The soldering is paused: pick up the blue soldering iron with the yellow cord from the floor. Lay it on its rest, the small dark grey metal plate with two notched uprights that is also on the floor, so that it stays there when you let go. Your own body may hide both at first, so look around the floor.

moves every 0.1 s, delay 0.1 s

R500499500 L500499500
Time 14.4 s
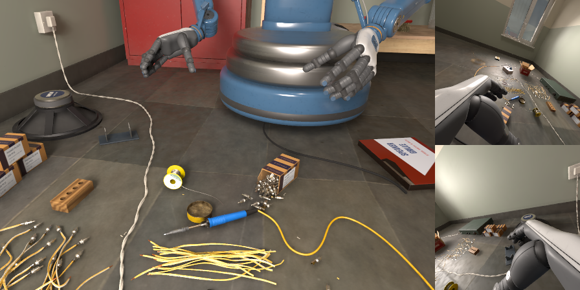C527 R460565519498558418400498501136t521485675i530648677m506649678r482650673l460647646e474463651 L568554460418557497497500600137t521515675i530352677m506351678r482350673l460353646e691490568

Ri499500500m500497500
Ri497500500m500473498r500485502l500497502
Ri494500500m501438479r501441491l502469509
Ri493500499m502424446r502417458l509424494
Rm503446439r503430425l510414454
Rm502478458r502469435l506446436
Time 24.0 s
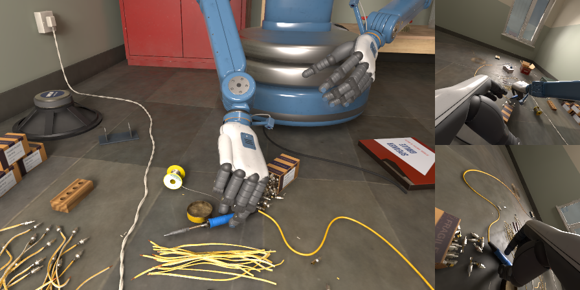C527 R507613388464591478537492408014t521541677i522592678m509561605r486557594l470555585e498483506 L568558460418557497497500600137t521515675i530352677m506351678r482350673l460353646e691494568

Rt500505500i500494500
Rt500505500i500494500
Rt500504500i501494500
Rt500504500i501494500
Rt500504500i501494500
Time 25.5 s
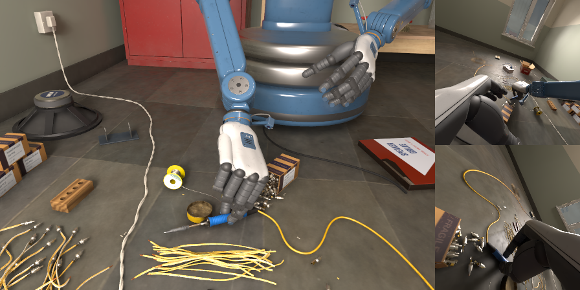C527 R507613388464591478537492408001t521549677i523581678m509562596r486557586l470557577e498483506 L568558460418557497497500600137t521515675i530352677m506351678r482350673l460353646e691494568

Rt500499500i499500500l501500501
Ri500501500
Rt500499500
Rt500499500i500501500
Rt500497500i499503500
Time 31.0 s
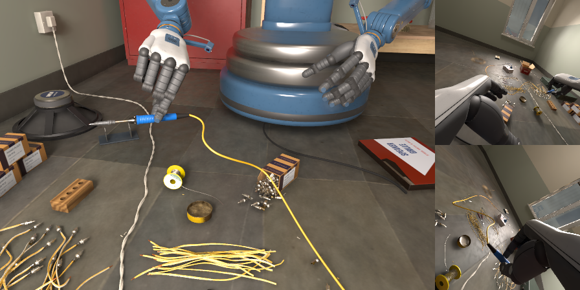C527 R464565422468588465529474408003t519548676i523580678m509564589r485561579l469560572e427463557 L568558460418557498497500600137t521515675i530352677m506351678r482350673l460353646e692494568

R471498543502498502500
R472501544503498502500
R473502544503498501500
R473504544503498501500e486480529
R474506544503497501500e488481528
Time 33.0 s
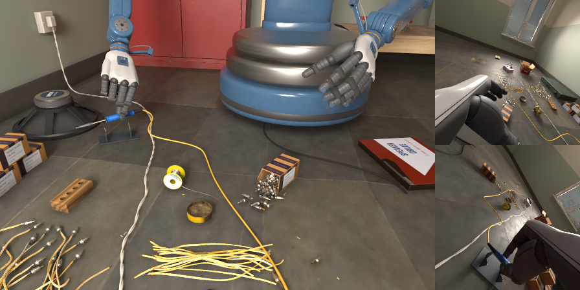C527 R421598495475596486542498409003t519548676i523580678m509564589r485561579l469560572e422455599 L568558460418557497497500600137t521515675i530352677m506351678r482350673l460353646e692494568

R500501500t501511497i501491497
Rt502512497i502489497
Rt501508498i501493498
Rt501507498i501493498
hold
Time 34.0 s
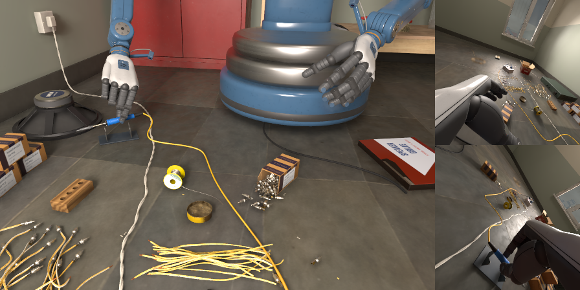C527 R421600495475596486542498409003t519548676i523581678m509563590r486561580l469560573e423456598 L568558460418557497497500600137t521515675i530352677m506351678r482350673l460353646e692494568

R501499500
R501502499
R500503499
R500504499501500500500
R499503499
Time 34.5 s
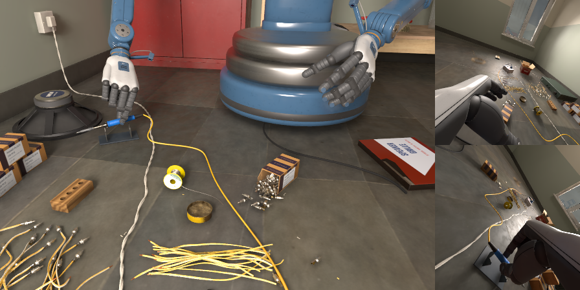C527 R421602495475596486542498409003t519547676i523581678m509563590r486561580l469560573e424457598 L568558460418557497497500600137t521515675i530352677m506351678r482350673l460353646e692494568

R500503498t500507498i501492497
R501503500t500506499i501493498
R500503500
R499504500
R500504499t500507498
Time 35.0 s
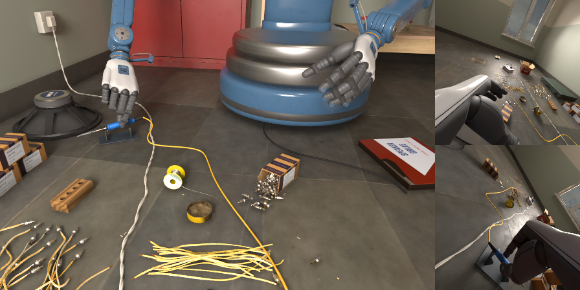C527 R421604494475596487542499409004t519547676i523581678m509563590r486561580l469560573e426460597 L568558460418557497497500600137t521515675i530352677m506351678r482350673l460353646e692494568

R500503499
R500503500
R501504500
R501504500
R500503500e502504496
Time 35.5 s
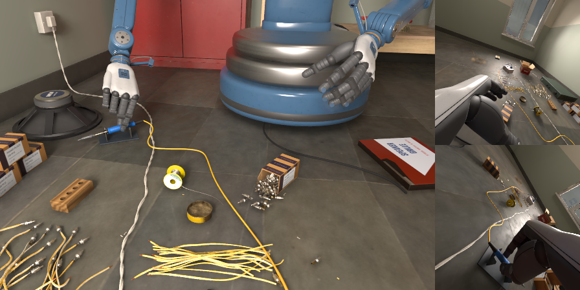C527 R421607494475596487542498409003t519548676i523581678m509563590r486561580l469560573e429464597 L568558460418557497497500600137t521515675i530352677m506351678r482350673l460353646e692494568

R499503500e502503496
R499504500i502491497e505506498
R501504501i501492497e506507500
R500498500e500500499
Rt500508498i501492497m500500499r500501499e498498498
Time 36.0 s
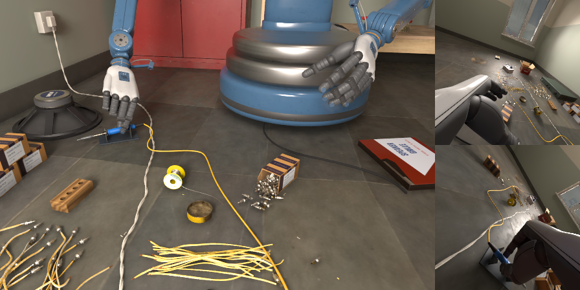C527 R421609494475596487542499409004t519547676i523581678m509564590r486561580l469560573e430465596 L568558460418557497497500600137t521515675i530352677m506351678r482350673l460353646e691494568

hold
R502499500
hold
hold
Ri501492498
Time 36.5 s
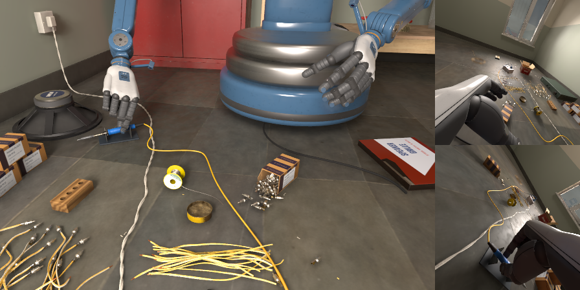C527 R421609494475596487542499409004t519547676i523580678m509564589r486561580l469560572e429465596 L568558460418557497497500600137t521515675i530352677m506351678r482350673l460353646e691494568

Rt500503499i501497499
Rt500499500i500500499
Ri500501500
Rt500499500
Rt500499500i500501500
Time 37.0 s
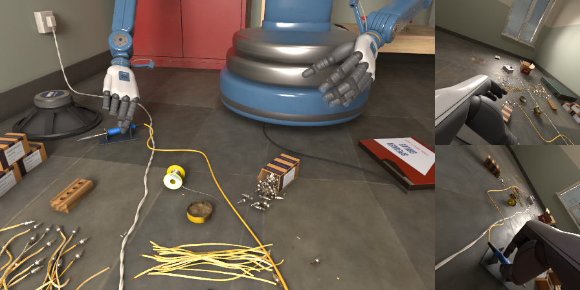C527 R421609494475596487542499409006t519546676i523582678m509563589r486561580l469560572e429465596 L568558460418557497497500600137t521515675i530352677m506351678r482350673l460353646e691494568

Rt500498500i500502500
Rt501494500i499507499m500499503r500499502l500499502
Ri499509500m500500503r500500505l500500504
Rt502497500i499507500m500499510r500497508l500498505
Rt502500500m499499506r500499504l501497508
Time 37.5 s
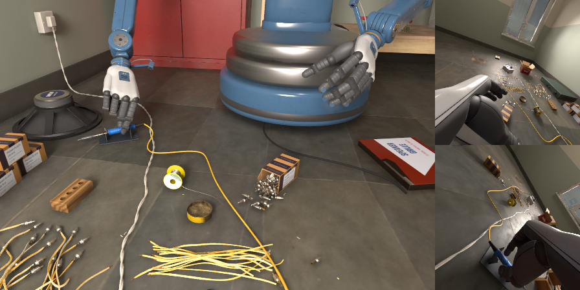C527 R421609494475596487542499409016t520540676i522591678m510563594r486560585l468559576e429465596 L568558460418557497497500600137t521515675i530352677m506351678r482350673l460353646e691494568

Rr500496506
Rm500498505r500497505l501498504
Rl501500502
Rm500499505r500500503l501500502
Rt500499500i499501500r500501502
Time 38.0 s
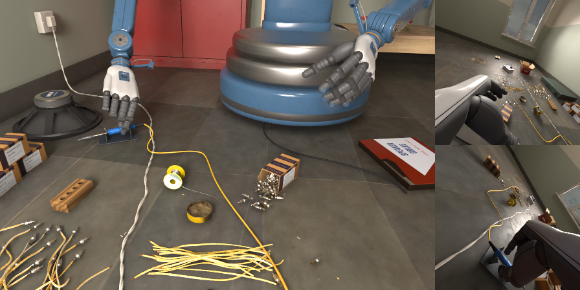C527 R421609494475596487542498409014t521541676i522592678m509560602r486556592l470556583e429465596 L568558460418557497497500600137t521515675i530352677m506351678r482350673l460353646e691494568

R501491500t500495500i499505500m499501502r500501502
R501481500t500492500i499508500
R503468502t500489500i500510500m500502502
R506457505499499501500t500489500i500510500
R510452510496499502500i500507500
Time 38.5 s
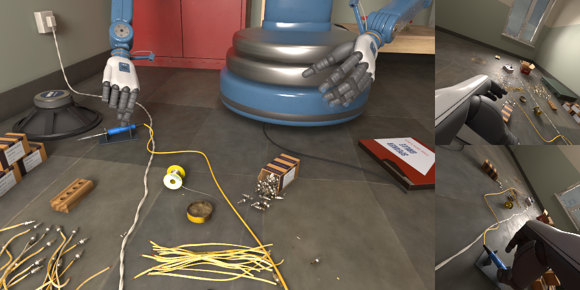C527 R423596495474595486542498409032t521529676i521603678m509562605r486557594l470556584e419451597 L568558460418557498497500600137t521515675i530352677m506351678r482350673l460353646e692494568

R515452514494499502500e484463523
R517456516493499503500e489468523
R515461513493499503500e492472521
R513470512495499503500e496481517
R510477508496499502500e496484511
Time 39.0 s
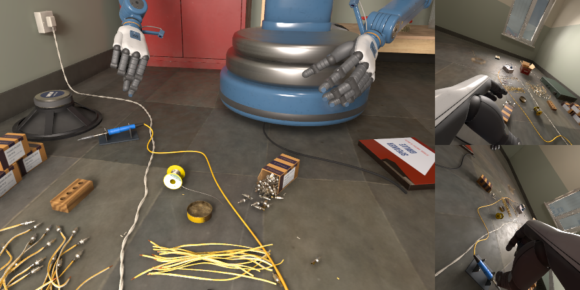C527 R430574502469592475544491411038t521526676i521607678m509562606r486557594l470556584e413434608 L568558460418557497497500600137t521515675i530352677m506351678r482350673l460353646e692494568

R506486505497500501500e498491505
R502494502499500501500e500498502
Re501501501
hold
hold
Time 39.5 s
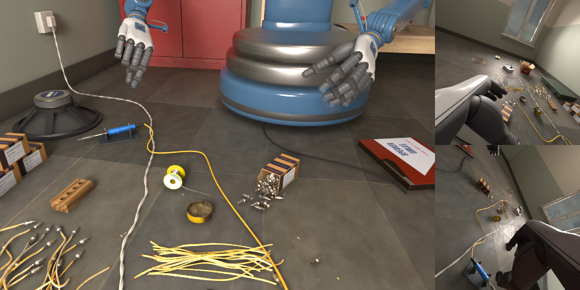C527 R432571503468591473544489411038t521526676i521607678m509562606r486557594l470556584e413431609 L568558460418557498497500600137t521515675i530352677m506351678r482350673l460353646e691494568

hold
hold
R499499501
hold
hold
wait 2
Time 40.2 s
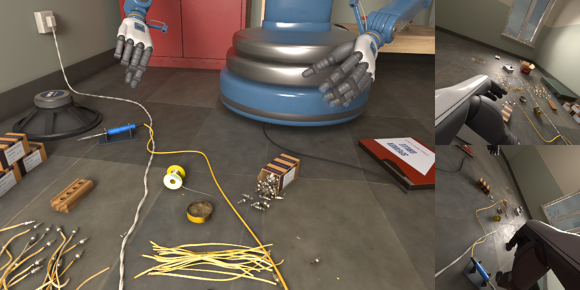C527 R432571503468591473544489411038t521526676i521607678m509562606r486557594l470556584e413431609 L568558460418557497497500600137t521515675i530352677m506351678r482350673l460353646e691494568

hold
hold
hold
hold
hold
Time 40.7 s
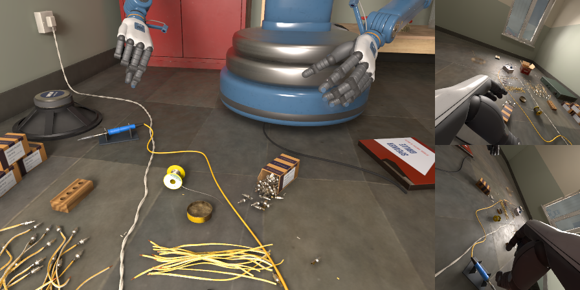C527 R432571503468591473544489411038t521526676i521607678m509562606r486557594l470556584e413431609 L568558460418557497497500600137t521515675i530352677m506351678r482350673l460353646e691494568

done
